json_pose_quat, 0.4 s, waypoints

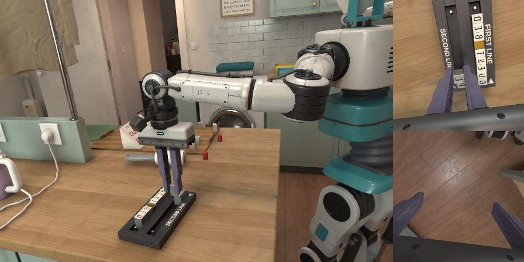R 374 -343 174, 0 0 -100, 0 100 0, 128. L 57 707 75, 0 -1 -100, 77 64 0, 19. Base. Camera -518 904 433, 85 -41 -34, -46 -89 -8
{"right": {"position": [0.374, -0.343, 0.174], "rotation": [0.000, 0.000, 1.000, 0.000], "gripper": 0.128}, "left": {"position": [0.057, 0.707, 0.075], "rotation": [0.001, 0.425, 0.905, -0.003], "gripper": 0.019}, "base": [0.000, 0.000, 0.000]}

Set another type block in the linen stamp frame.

{"left": {"position": [0.057, 0.710, 0.073], "rotation": [-0.001, 0.429, 0.903, 0.001], "gripper": 0.000}}
